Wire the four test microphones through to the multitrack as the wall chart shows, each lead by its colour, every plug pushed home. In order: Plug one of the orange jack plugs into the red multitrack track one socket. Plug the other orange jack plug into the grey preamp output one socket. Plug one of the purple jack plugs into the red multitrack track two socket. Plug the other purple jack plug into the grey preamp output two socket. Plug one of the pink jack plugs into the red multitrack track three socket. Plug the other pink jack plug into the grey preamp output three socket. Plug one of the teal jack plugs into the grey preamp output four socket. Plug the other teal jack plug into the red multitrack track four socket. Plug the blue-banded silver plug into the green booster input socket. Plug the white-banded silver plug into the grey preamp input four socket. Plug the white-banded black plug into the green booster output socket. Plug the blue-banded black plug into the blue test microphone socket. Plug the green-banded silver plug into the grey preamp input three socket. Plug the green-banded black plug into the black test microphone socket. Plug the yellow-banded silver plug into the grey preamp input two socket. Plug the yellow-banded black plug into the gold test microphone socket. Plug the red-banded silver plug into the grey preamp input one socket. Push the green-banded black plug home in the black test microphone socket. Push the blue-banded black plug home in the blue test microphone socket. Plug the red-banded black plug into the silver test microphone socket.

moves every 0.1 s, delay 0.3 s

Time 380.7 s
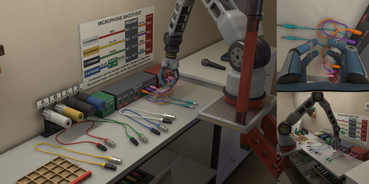C524 R543693704494600501410494543025t519480647i518520646m482520647r482480647e570549665

R520500479499553498500
R519500479498552498500
R519500480498550499500
R517503483498543500500
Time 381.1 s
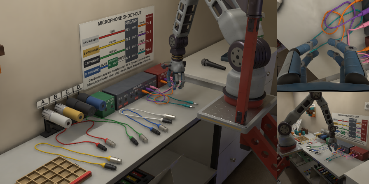C524 R552693696498600503465497593025t519480647i518520646m482520647r482480647e572544662

R513507486499533500500
R508510492499521499500
R504510496499511499500
R501509499
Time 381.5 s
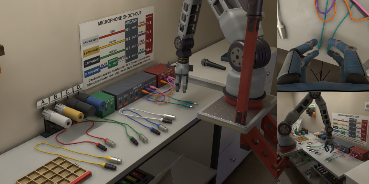C524 R559694688499600501530500595025t519480647i518520646m482520647r482480647e574542661

R500506499500501500500
R500504500
hold
hold
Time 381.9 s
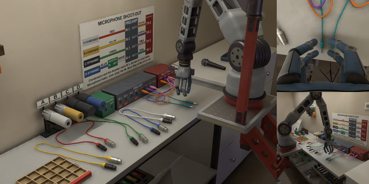C524 R561698686500600500544500590025t519480647i518520646m482520647r482480647e574544663

hold
R501507499501501501500t500504500i500497500m500496500r500504500
R502516498502502501500t500503499i500497499m500496499r500504499
R503525497502503501500t500508497i500488496m500488496r500512496
R503530497502503501500t500501500i500498500m500499500r500501500
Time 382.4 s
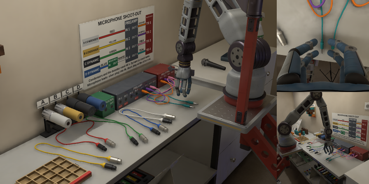C524 R561698686500600500544500590025t519480647i518520646m482520647r482480647e573545664

R503530498t500503499i500496499m500495498r500505498
R501525499501501501500t500509497i500489496m500488495r500512495
R500516499t500499501i500503501m500503501r500497501
R500508500m500507503r500492503
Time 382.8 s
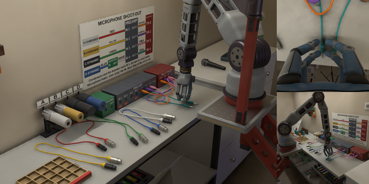C524 R562708686499600502547499588012t519486645i518513644m482512645r482488645e571552669

Ri500508504m500508504r500491505
R500503500t500497501m500505503r500494503
Rr500494503
Rr500493503
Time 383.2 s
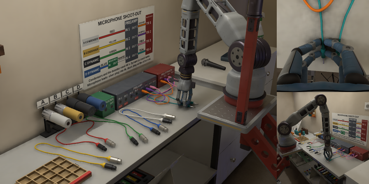C524 R562715685498600503548498588011t519486646i518513645m482514645r482486645e569558673

Rt500501501i500498500m500502502r500497502
Rt500504500i500495500m500497501r500502501
Rt500505500m500501501r500503501
Rt500506500i500495500r500498501
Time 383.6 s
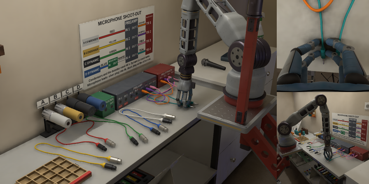C524 R562714685498600503548498588016t519484646i518516647m482514646r482486646e569558673

Rt500505500i500495500
Rt500505500i500495500m500501500
Rt500505500i500494500
Rt500506500i500494500
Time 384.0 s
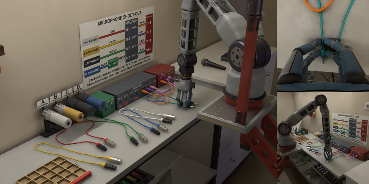C524 R562714685498600503548498588006t519489647i518511647m482514646r482487646e569558672

Rt500506499i500493499
Rt500508499i500492499
Rt500507497i500491496m500495498r500505498
Rt500514493i500481490m500485494r500516494
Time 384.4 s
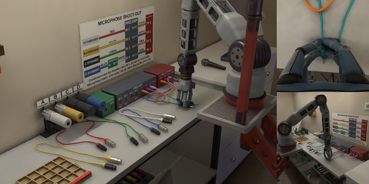C524 R562714685498600503548498588001t519492648i518509648m482515646r482486646e569558672

Rt500521489i500471484m500476489r500525489
Rt500522488i500469482m500475488r500525487
Rr500524488
hold
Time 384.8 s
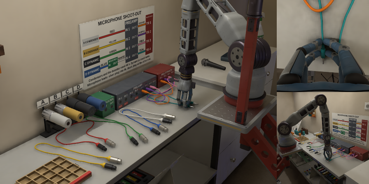C524 R562714685498600504548498588000t519492648i518508648m482513646r482488646e569558672

Rr500523488
hold
hold
R500499501
